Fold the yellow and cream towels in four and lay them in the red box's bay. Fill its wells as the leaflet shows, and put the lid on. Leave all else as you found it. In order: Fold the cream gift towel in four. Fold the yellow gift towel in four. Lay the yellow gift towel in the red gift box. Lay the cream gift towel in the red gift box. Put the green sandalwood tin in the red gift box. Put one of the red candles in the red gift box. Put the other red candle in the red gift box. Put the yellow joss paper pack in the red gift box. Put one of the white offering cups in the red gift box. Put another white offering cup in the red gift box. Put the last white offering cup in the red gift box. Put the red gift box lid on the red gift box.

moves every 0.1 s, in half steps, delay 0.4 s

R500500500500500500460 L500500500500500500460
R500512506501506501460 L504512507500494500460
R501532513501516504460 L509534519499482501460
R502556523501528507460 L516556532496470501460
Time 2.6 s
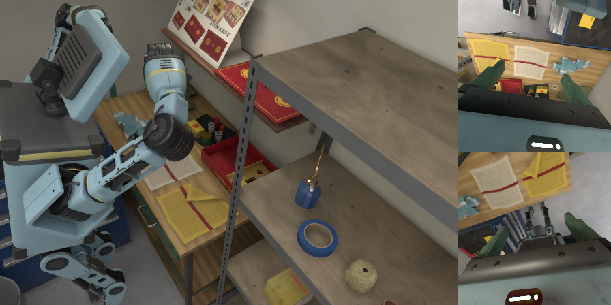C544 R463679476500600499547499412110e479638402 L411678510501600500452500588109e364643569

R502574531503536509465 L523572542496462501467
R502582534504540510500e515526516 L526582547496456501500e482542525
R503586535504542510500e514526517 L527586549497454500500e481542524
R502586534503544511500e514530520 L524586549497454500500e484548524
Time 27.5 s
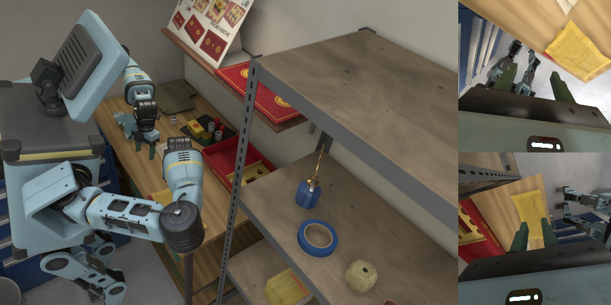C544 R481734437500600499416499446026e491672361 L439746496492599488583500444064e404680567

B505497483
B510494467
B515491453
B518488442
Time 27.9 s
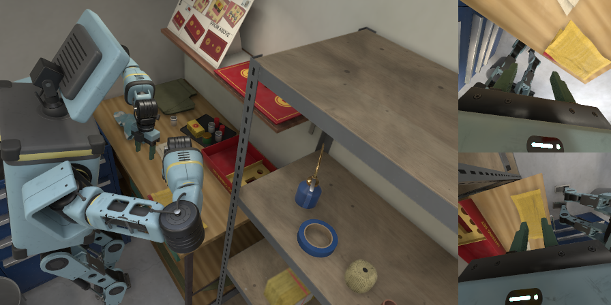C544 R481734437500600500416500446026e491672360 L439746495492599488583500444064e405680567

B519487435
B520486432
B519487434
B517488441
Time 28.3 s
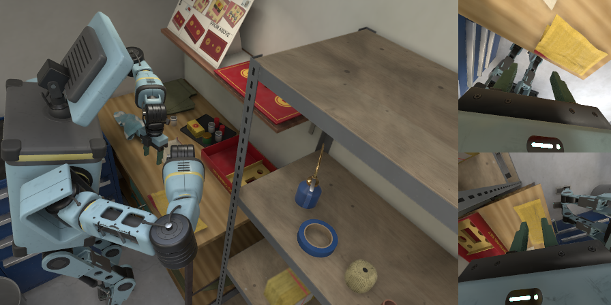C544 R486734422500600500409500458026e486672345 L453746486490599489574500433064e428680562

B514491452
B510494466
B506497481
hold
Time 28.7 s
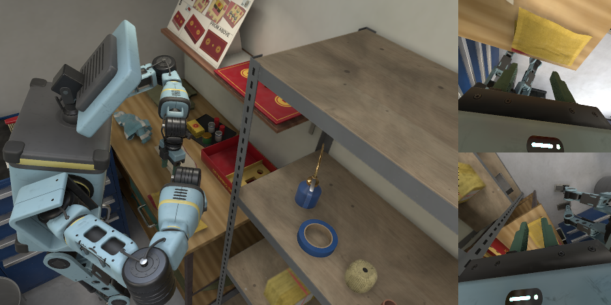C544 R491734397500600500402500479026e475672324 L472746467488599492558501418064e461680548

hold
hold
hold
hold
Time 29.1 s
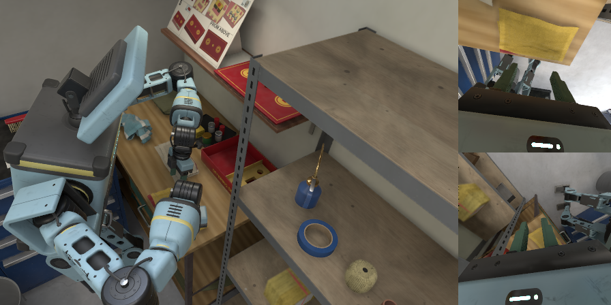C544 R491734392500600500401500483026e470672318 L476746462487599493554501416064e472680542

R500502500 L500502500
R500512500500500503500e509532497 L500512500500500503500e506528503
R500530500e520572495 L499528501e517562506
R500546500500500503500e527598494 L500544500500500503500e524588508
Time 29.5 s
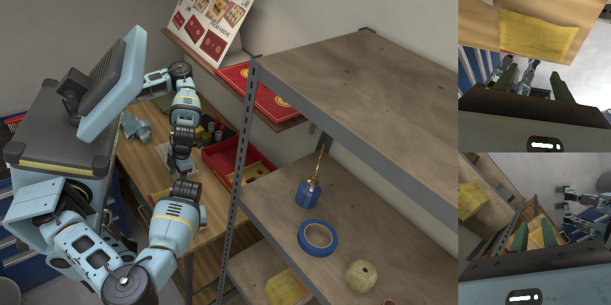C544 R491734392500600500401500483026e470672318 L475746463488599492554500416064e472680542

R500552500e526606495 L500550500e524598505
R500550500e521598496 L500550500e520592503
R499548499e518590499 L497548500e518586502
R500542500e518582502 L500542500e516578499
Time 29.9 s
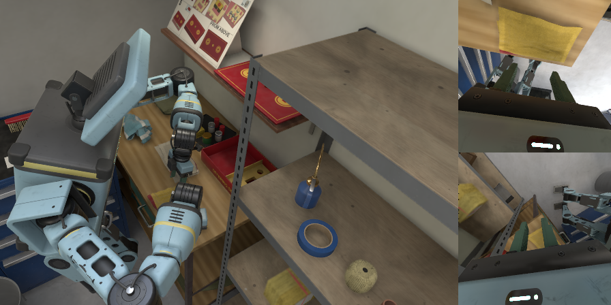C544 R491742392497600500401497483026e474686317 L475754463485599492554501416064e475692543

R500538500e517576503 L503538500e513572499
R500538500e515572505 L501538499e511570497
R500536500499500499500e514570506 L500536500500500497500e511566497
R500538500e513574507 L500538500e509570497
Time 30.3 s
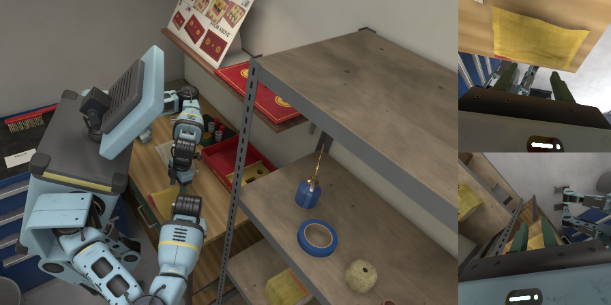C544 R491753392498600500401498483026e478706317 L475765463486599492554501416064e479711544

R500536500e513574507 L500536500e507570496
R501526501501500499500e512566510 L500528500e507564493
R500512500e511550509 L501512501501500499500e507546493
R500502500499500499500e507524507 Le503522494
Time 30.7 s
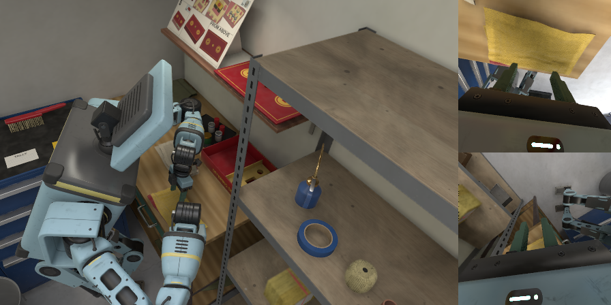C544 R491761392499600499401499483026e481722318 L475773463487599492554501416064e481727543

Re503506503
hold
hold
L499518499
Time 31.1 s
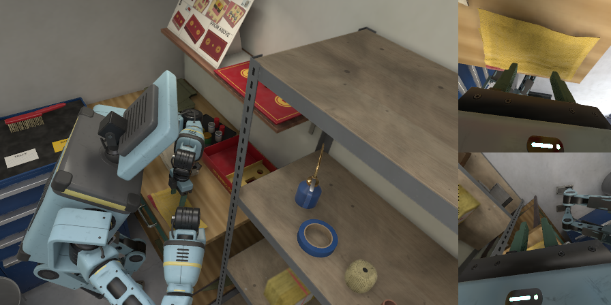C544 R491763392500600500401500483026e483733320 L475775463488599493554501416064e482737542

L497538497499498499500
L497554497
L497562497500498500500
L499560499500498500500
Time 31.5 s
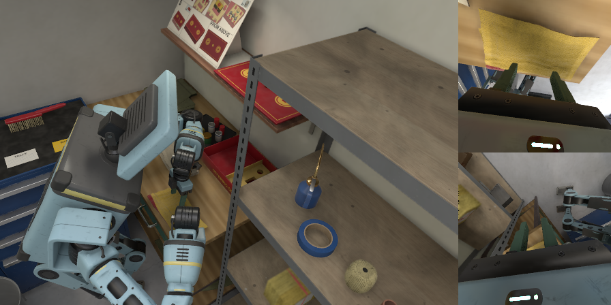C544 R491763392500600499401500483026e483733320 L475778463488599493554500416064e482738542

L499550499
L499540499
L500530500
L500516500
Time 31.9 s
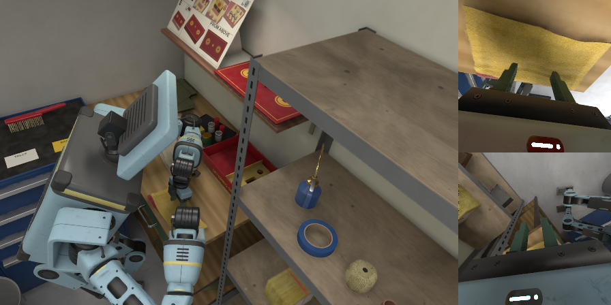C544 R491763392500600499401500483026e483733320 L475789462488599492555500417064e480745543

hold
hold
hold
L500502500
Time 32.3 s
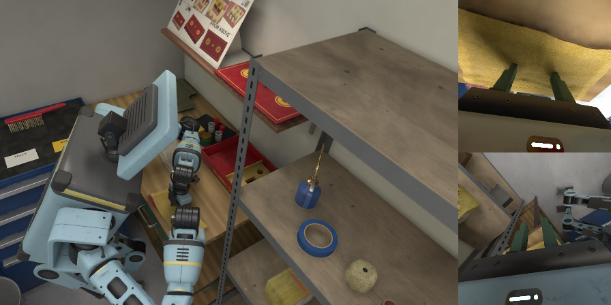C544 R491763392500600499401500483026e483733320 L475796462488599492555500417064e478749543

L500504500
hold
L500504500
hold
L500504500
hold
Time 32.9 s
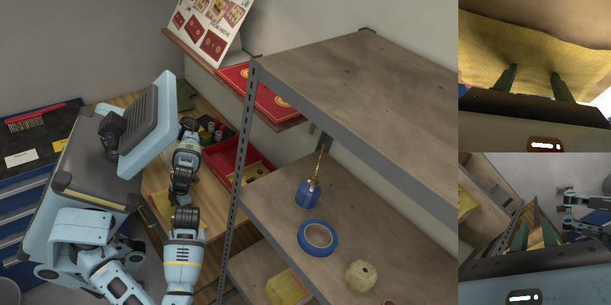C544 R491763392500600499401500483026e483733320 L475796462488599492555500417064e478749543

L500504500500500500490
L500506500500500500490
L500506500500500500490
R500500500 L500504500500500500490
L500504500500500500490
L500504500500500500490
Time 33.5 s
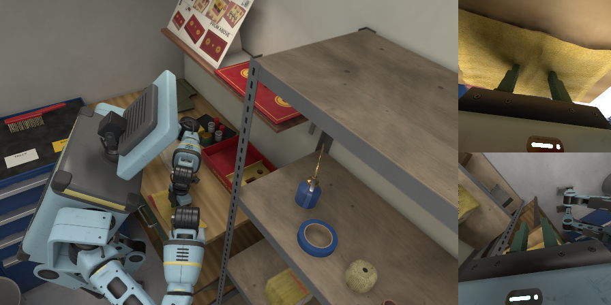C544 R491763392500600499401500483026e483733320 L475796462489599492555500417055e478749543

L500504500500500500490
L500506500500500500490
R500500500 L500506500500500500490
L499504501501500501490
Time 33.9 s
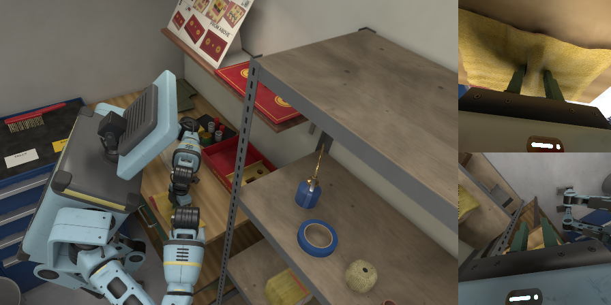C544 R491763392500600499401500483026e483733320 L475796462489599492555500417036e478749543

L499504501501500501491
L500504500500500500491
L500506500500500500494
L500506500500500500494
